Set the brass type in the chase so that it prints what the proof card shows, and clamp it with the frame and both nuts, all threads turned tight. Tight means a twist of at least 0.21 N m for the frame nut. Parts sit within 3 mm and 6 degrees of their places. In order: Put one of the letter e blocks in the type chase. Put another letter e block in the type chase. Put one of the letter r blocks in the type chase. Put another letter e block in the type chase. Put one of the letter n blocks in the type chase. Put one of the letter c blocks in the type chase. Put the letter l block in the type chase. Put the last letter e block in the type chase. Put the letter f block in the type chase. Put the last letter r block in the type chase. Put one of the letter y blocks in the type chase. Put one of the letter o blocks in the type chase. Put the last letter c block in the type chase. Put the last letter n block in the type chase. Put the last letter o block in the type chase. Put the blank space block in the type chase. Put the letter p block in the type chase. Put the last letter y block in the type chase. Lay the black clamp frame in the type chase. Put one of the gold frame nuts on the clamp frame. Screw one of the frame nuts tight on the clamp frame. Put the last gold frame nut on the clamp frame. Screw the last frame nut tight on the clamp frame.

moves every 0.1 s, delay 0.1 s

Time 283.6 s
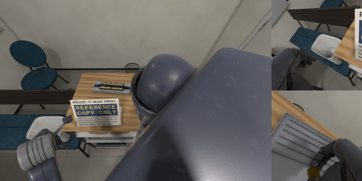C554 R528673380500600500508500600021t515528624i524563626m506564625r490541558l478541552e512632279 L411635277500600500588500453096t515512623i521394624m504394625r487393622l472396602e455630205 E438554

R454500510
R455501510
R455501509500501500500
R456502509
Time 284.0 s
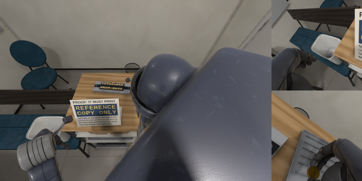C554 R508673385500600500508500600021t515528624i524563626m506564625r490541558l478541552e512632282 L411635277500600500588500453096t515512623i521394624m504394625r487393622l472396602e455630205 E438554

R459503509
R466504507e499499516
R474505505
R483505503500501500500
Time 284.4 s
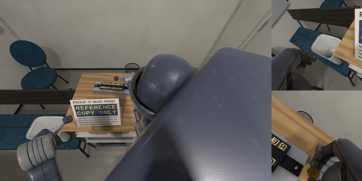C554 R488675390500600500509500600021t515528624i524563626m506564625r490541558l478541552e511632290 L411635277500600500588500453096t515512623i521394624m504394625r487393622l472396602e455630205 E438554

R488504501
R495502500
hold
hold
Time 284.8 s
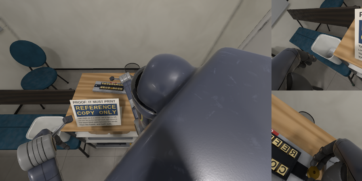C554 R484677391500600500510500599021t515528624i524563626m506564625r490541558l478541552e511632292 L411635277500600500588500453096t515512623i521394624m504394625r487393622l472396602e455630205 E438554

R501503499t502511498m500495499r500501499
R501506499t502513497i499494498m499494498
R501505499i499493498r500501499l500501499
R501504499r500501499
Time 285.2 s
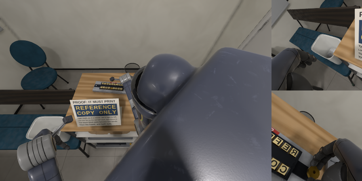C554 R484679391500600500510500600020t515528625i524563626m506564626r490542557l478541552e511632291 L411635277500600500588500453096t515512623i521394624m504394625r487393622l472396602e455630205 E438554

R501503498t501511497i499494498m500495498
R500503498t501509498i499495499m500496499
R500503499
R500503499t501510498
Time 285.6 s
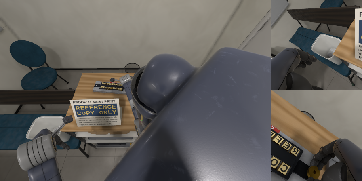C554 R484681391500600500510500600020t515528625i524563626m506564626r490543556l478542551e511632291 L411635277500600500588500453096t515512623i521394624m504394625r487393622l472396602e455630205 E438554

Rt501509498
hold
hold
R501500499500521500500
R501500499500541500500e484496516
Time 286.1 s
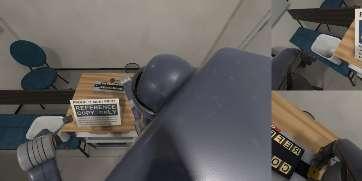C554 R484682391500600500514500599021t516528625i524563626m506563626r490543556l478542551e510632293 L411635277500600500588500453096t515512623i521394624m504394625r487393622l472396602e455630205 E438554

R501500499500547500500
R501500499500548500500t500512497m500495498
R501499499500548500500t500513497i499494498
R501499499500548500500t501513496
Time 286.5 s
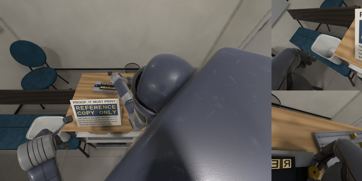C554 R484682391500600500570500572020t515528625i524563626m506563626r490543556l478542551e502629301 L411635277500600500588500453096t515512623i521394624m504394625r487393622l472396602e455630205 E438554

R501500499500548500500
R501499499500547500500t502512497
R501499498500543500500t502510498i499496499
R501499498499539500500i500497499m500496499
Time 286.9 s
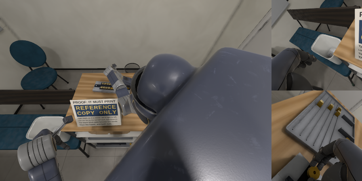C554 R484682391500600500600500507020t514528624i524562626m506563626r490543556l478542551e489619318 L411635277500600500588500453096t515512623i521394624m504394625r487393622l472396602e455630205 E438554

R501499498499530500500
R501499498500515500500
hold
hold
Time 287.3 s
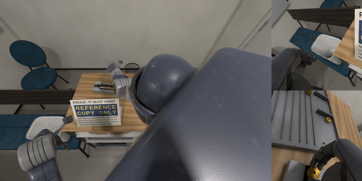C554 R484682391500600500593500464020t514528624i524562625m506564626r490543556l478542551e485607331 L411635276500600500588500453096t515512623i521394624m504394625r487393622l472396602e455630204 E438554

hold
hold
R501499499500499500500t502508498m500496498
R501499499500495500500t501503500i500499500m500499500
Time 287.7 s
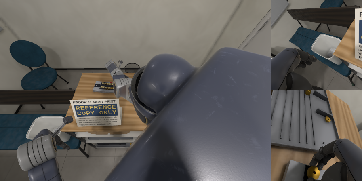C554 R484682391500600500593500464020t514528624i524562625m506564626r490543556l478542551e485607331 L411635276500600500588500453096t515512623i521394624m504394625r487393622l472396602e455630205 E438554

R501499499500481500500t500499500i500501500m500501500
R501499498500468500500t500498500i500502500m500502500
R501500498500460500500t500497500i500504500m500504500
R500500498501452500500t499497500i500505500m500505500
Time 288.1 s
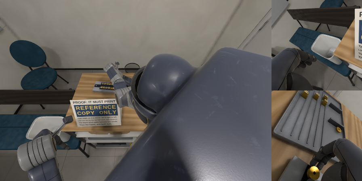C554 R485682391500600499600500507026t515525625i525564626m506566626r490543556l478542551e489619318 L411635276500600500588500453096t515512623i521394624m504394625r487393622l472396602e455630205 E438554

R500499498501447500500t500494500i500508500m500507500r500499504l500500502
R500498498500446500500t500497500l501498505
R500499499500447500500i499504500r500497505l500499503
R500500499500447501500t500501500r500498504l501498505
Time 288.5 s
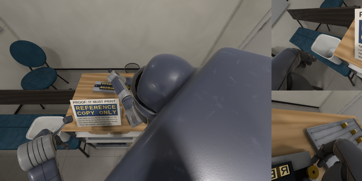C554 R484682391501600499564500577037t515521625i524572626m506572626r490541561l478541555e503630300 L411635277500600500588500453096t515512623i521394624m504394625r487393622l472396602e455630205 E438554

R500499499501449501500r500498503e526508473
R501499499501455501500r500500502
R501500499500460501500r500500502l500500502
R501499500500461501500
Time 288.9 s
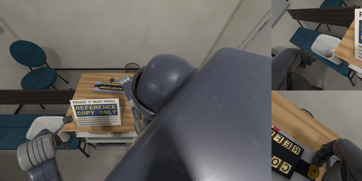C554 R484682391500600499506501600036t515521625i524572626m506573626r490540564l479539558e510632291 L411635277500600500588500453096t515512623i521394624m504394625r487393622l472396602e455630205 E438554

R501499500501462500500r500500502
R501498500501462501500
R501499500500460501500e506497520
R501499500500457500500
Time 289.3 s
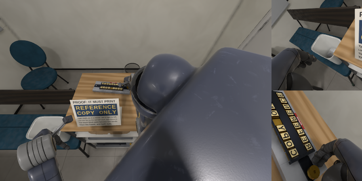C554 R484682391500600500449500586036t515521625i524572626m506573626r490540566l478539559e512632292 L411635277500600500588500453096t515512623i521394624m504394625r487393622l472396602e455630205 E438554

R502499500500454500500
R501499499500450501500
R501499499500447501500
R501499499500446500500
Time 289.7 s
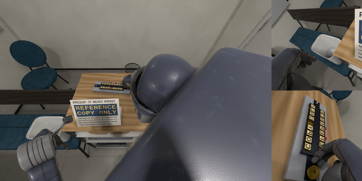C554 R484682391500600500402500520036t515521625i524572626m506573626r490540566l478539560e516626313 L411635277500600500588500453096t515512623i521394624m504394625r487393622l472396602e455630205 E438554

R501499499500448500500t500508500i500493500m500492500
R501498499499454500500t500504499i500495500m500496499
R500498499499460500500t501507498i500496499m500496498r500501499l501500499
R501498498500471500500t500505500i500494500m500494500r500501500l501500500
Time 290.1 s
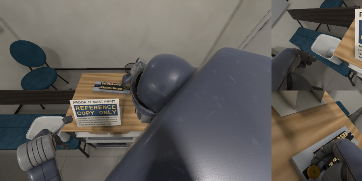C554 R484682391500600499413500451025t515527624i524567625m506568625r490540566l479539559e514610335 L411635276500600500588500453096t515512623i521394624m504394625r487393622l472396602e455630205 E438554

R501498498500486500500t500500501i500495500m500496500
Rt500497500i500501500m500496500
Rt500503499i500499499m500500499
Rt501508498i499497499m500498499r500500498l500500498
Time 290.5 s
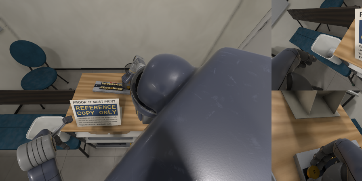C554 R484682391500600499420499441024t515526624i524566625m506564625r490540566l479540559e513606340 L411635276500600500588500453096t515512623i521394624m504394625r487393622l472396602e455630205 E438554

Rr500500497
R501499498501503500500l500500497
R500499498501516500500i500496499m500497499r500500497
R500499498500531500500r500500497l501500498
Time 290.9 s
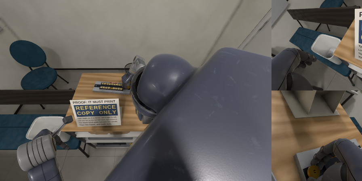C554 R484682391500600500417500445022t515529624i523565625m506565625r490540563l479540557e513607338 L411635276500600500588500453096t515512623i521394624m504394625r487393622l472396602e455630204 E438554

R500499498500540500500t501507498m500496498l501501498
R500499498500545500500t501509498i499496499r500500497l500501498
R500499499500548500500m500495498l500500498
R500499499501550500500t502511498i499494499r500501497l500500498
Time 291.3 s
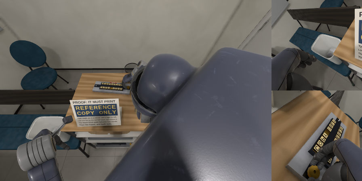C554 R484682391500600499400500505021t514529624i524564625m506565625r490540560l479541554e516622321 L411635276500600500588500453096t515512623i521394624m504394625r487393622l472396602e455630205 E438554

R500499499501550500500l500501498
R500499499500549500500
R500499499500548500500m500494498r500501498l500501498
R500499499501545500500
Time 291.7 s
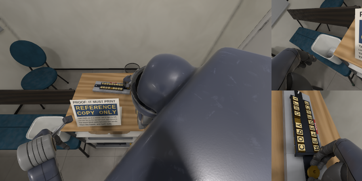C554 R484682391500600499431501572020t515529624i524564626m506565625r490541557l478541552e513630300 L411635277500600500588500453096t515512623i521394624m504394625r487393622l472396602e455630205 E438554

R500499499501542500500e491503479
R500499499500542500500r499502499e487501487
R501499499500542500500e485500494
R501499499500542500500
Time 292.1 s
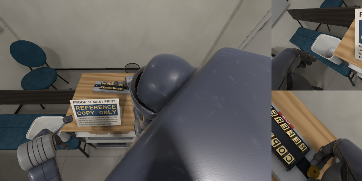C554 R484682391500600500489500599020t515529625i524564626m506564625r490543556l478542551e509632290 L411635277500600500588500453096t515512623i521394624m504394625r487393622l472396602e455630205 E438554

R501499499500543500500
R501499500500545499500
R501499500500547499500
R501499499500549500500i499495498m500496499
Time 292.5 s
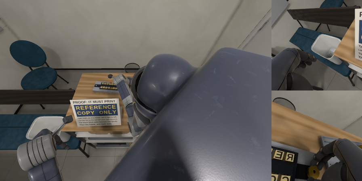C554 R484682391500600500560500580020t515528625i524563626m506564625r490543555l478542551e500630297 L411635277500600500588500453096t515512623i521394624m504394625r487393622l472396602e455630205 E438554

R501499499500550500500
R502499500500550499500
R502499500500550499500
R502498499500542500500t501507498i499497499m500497499
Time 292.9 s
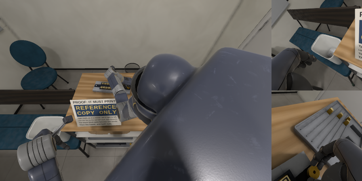C554 R484682391500600500599500516021t515528625i524563625m506564625r490543555l478542551e486620313 L411635277500600500588500453096t515512623i521394624m504394625r487393622l472396602e455630205 E438554

R502498499500521500500t501501500i500500501m500499500
R502498499500497500500t501499500i500502500m500501500
R501499498500473500500t501498500i500503500m500503500
R500499498500457500500t500498500i500505500m500505500
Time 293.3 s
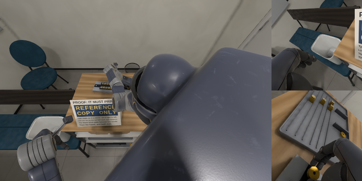C554 R484682391500600500599499516025t515525625i524565625m507565625r490543555l478542551e485620313 L411635276500600500588500453096t515512623i521394624m504394625r487393622l472396602e455630205 E438554

R500499498500451500500t500495499i500507500m500507500r500499501l500499501
R500499499500450501500t500496499r500499502
R500500499500450501500t500498500r500498506l501498505
R500500499500450500500r500499504l501499504
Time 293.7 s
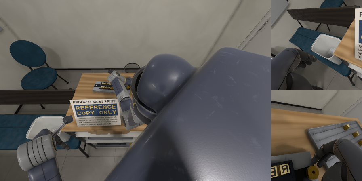C554 R484682391500600499568500573035t515521624i524571625m507571625r490542557l478541552e496628300 L411635277500600500588500453096t515512623i521394624m504394625r487393622l472396602e455630205 E438554

R500499499501451500500r500499507l501498504
R500498499501453501500r500499505l501498503
R501499499501456501500r500499504l501499503e518502494
R501499500501458501500e517500503
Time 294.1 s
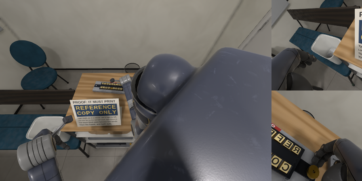C554 R484682391501600500502500600036t515521625i524572625m507572625r490540565l479538557e506632290 L411635277500600500588500453096t515512623i521394624m504394625r487393622l472396602e455630205 E438554

R501499499500459501500r500500501e514499510
R500499500500459501500l500501501
R501500500500458501500
R500499500500454501500
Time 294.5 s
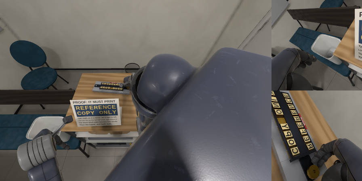C554 R484682391501600500436500577035t515521625i524572625m507572625r490540566l479539559e512631296 L411635277500600500588500453096t515512623i521394624m504394625r487393622l472396602e455630205 E438554

R501498499500451501500e510489542
R501498499500450501500
R502499500499450500500
R501499499499450500500
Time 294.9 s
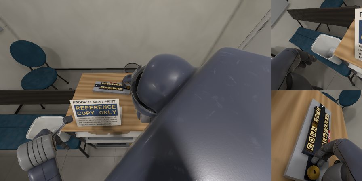C554 R484682391500600501402500521035t515521625i524572625m507572625r490540566l479539559e515627310 L411635277500600500588500453096t515512623i521394624m504394625r487393622l472396602e455630205 E438554

R501498499500453501500t500509499i500493500m500493500
R501498499500459501500t500503499i500499500m500499500
R501498499500463500500t500502500m500499500
R501498498500475500500t500503500i500496500m500495500
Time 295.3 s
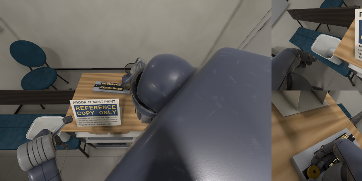C554 R484682391500600500414500448029t515526624i524569625m507569625r490540566l479539559e514610336 L411635276500600500588500453096t515512623i521394624m504394625r487393622l472396602e455630204 E438554

R501498498500490500500t500503500i500496500m500495500
R501499498t500505500i500496500m500495500
Rt500499500i500495500m500499500
Rt500499500
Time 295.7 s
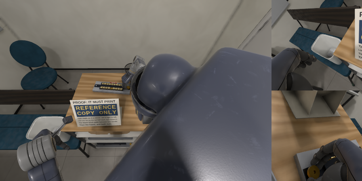C554 R484682391500600500419500441023t515528625i524565625m507566626r490540566l479539559e513607339 L411635276500600500588500453096t515512623i521394624m504394625r487393622l472396602e455630205 E438554

R501499499500512500500t500502500i499500500m500498499
R501499499500527500500t501507499i499499499m500496499r500500499
R501499499500537500500t501511498i499497499m499494498r500500497l500500498
R500499499500544500500t501512497i499494498m499493497l501500497
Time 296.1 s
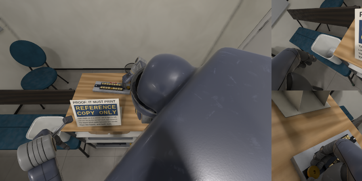C554 R484682391500600500406500465022t515529625i524565625m507566626r490540565l479539559e516613333 L411635276500600500588500453096t515512623i521394624m504394625r487393622l472396602e455630205 E438554

R500499499501548500500r500500497
R500499499501549500500i499493498m500492497r500500497l501501497
R500499499500550500500
R500499499500550500500r500500497l500500498
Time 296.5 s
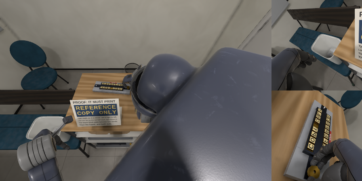C554 R484682391500600500407500536020t515530624i524564625m506565625r490540561l479540555e515627311 L411635277500600500588500453096t515512623i521394624m504394625r487393622l472396602e455630205 E438554

R501499499500549500500i499495499m500493498r500501497l500500498
R500498499500546500500
R500498499501543500500t500511497r500501497l500501498e491504477
R501499499501542500500e488502484
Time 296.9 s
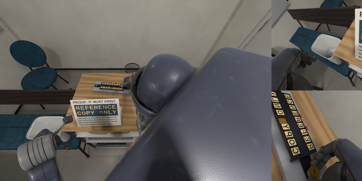C554 R484682391500600500454500589020t515530624i524564625m506565626r490541558l479540553e512631294 L411635277500600500588500453096t515512623i521394624m504394625r487393622l472396602e455630205 E438554

R501499499500541500500e487500492
R501499499500542500500i499494498r500501499l500501499
R501499499500543499500e484498508
R502499499500544499500
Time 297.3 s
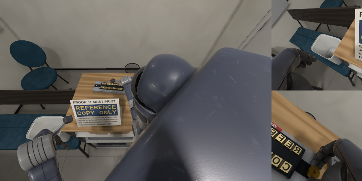C554 R484682391500600500524500597020t515529624i524564625m506565626r490542556l478541551e505631291 L411635277500600500588500453096t515512623i521394624m504394625r487393622l472396602e455630205 E438554

R502499499500546500500r499501499
R502499499500549500500
R502499499500550499500
R501499499500550499500
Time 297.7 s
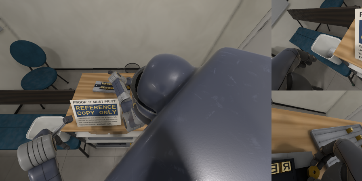C554 R484682391500600500577500564020t515529624i524563625m506564626r490543556l478542551e497629298 L411635277500600500588500453096t515512623i521394624m504394625r487393622l472396602e455630205 E438554

R501499499500550500500
R502498499500546500500t501509497i499497499m500495498
R501498498500528500500t500503500i500499500m500498500
R501498498500505500500t501500500i500501500m500501500
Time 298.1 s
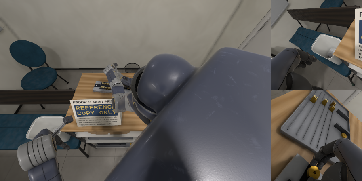C554 R484682391500600500600500500021t514528624i524563625m507564625r490543556l478542551e484617316 L411635276500600500588500453096t515512623i521394624m504394625r487393622l472396602e455630205 E438554

R501498498500479500500t501498500i500503500m500502500
R501499498500459500500t500498500i500504500m500504500
R501499498500451500500t500497500i500505500m500505500
R500499499500450500500t499496499i500506500m500506499r500500503l501498502
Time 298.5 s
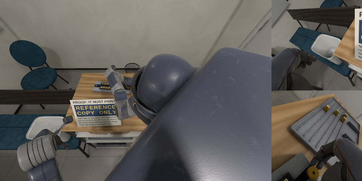C554 R485682391500600500593500537027t515524625i524566625m507567626r490543556l478542551e487622310 L411635276500600500588500453096t515512623i521394624m504394625r487393622l472396602e455630205 E438554

R499500500500449501500r500499504l501498506
R499500499500450501500t500498500m500502500r500498507l500499504
R500499499501451501500r500499504l500499503
R500498499501452501500r500501503l500500502
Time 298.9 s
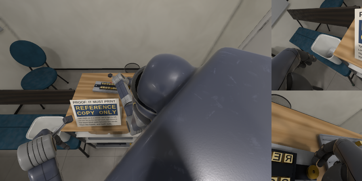C554 R484682391500600499534501594036t515521624i524571625m507572625r490541562l478540556e503631292 L411635277500600500588500453096t515512623i521394624m504394625r487393622l472396602e455630205 E438554

R500498499501454500500r500500502e521503491
R500498499502457501500r500500502l501500502e519501499
R500499499501458501500e515500506
R500498500501458501500r500500502l500500502
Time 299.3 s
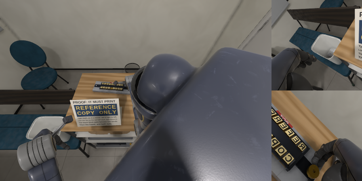C554 R484682391501600499476501597036t515521625i524571625m507572625r490541564l479539558e510632290 L411635277500600500588500453096t515512623i521394624m504394625r487393622l472396602e455630205 E438554

R501499500500458501500e508497522
R500499499500455501500r500499501l500500501
R501499499500452501500
R500498500500450501500
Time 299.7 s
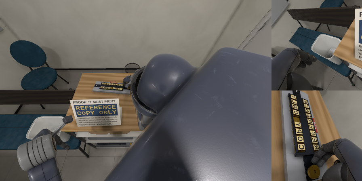C554 R484682391501600500421501561036t515521625i524571625m507572625r490541566l478539560e513631299 L411635277500600500588500453096t515512623i521394624m504394625r487393622l472396602e455630205 E438554

R500498500500450501500
R501498499500450501500
R501498499500452500500t500506500i500496501m500495500
R501498499500457500500t500512500i500489501m500489500
